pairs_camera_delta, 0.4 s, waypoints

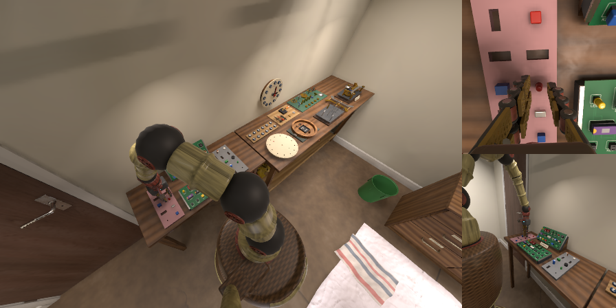R -387 255 929, -1 59 81, 78 -50 37, 25. Base. Camera 958, 0 -59 -81

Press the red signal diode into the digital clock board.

position x=+0 y=+12 z=+17 | base forward=+0 left=+0 turn_left=+0.0
